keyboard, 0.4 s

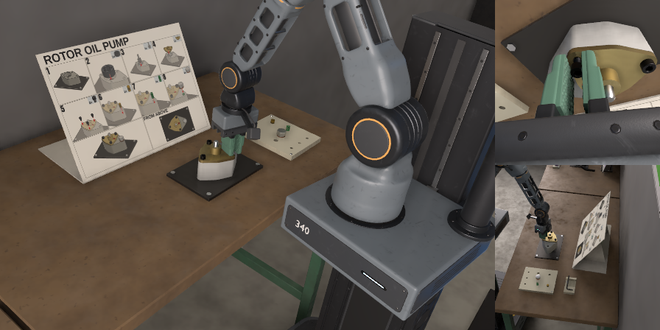R 37 647 1063, 0 100 0, -82 0 -57, 12. Base. Camera 737, 6 55 84, 99 -11 0

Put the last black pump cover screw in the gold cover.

> f7 x12
